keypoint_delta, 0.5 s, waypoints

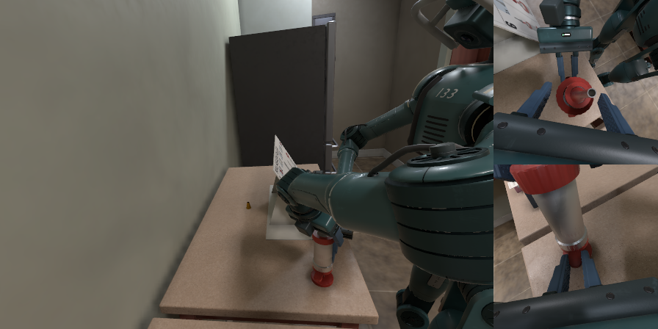R 177 510 539, -44 52 -74, -86 0 51, 19. L 156 401 501, 39 85 35, 66 0 -75, 75. Base. Camera 555, -4 36 93, 100 10 0

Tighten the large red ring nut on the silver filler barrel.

R501500500484498510516498490 L475490478505500495496500504 B500500500
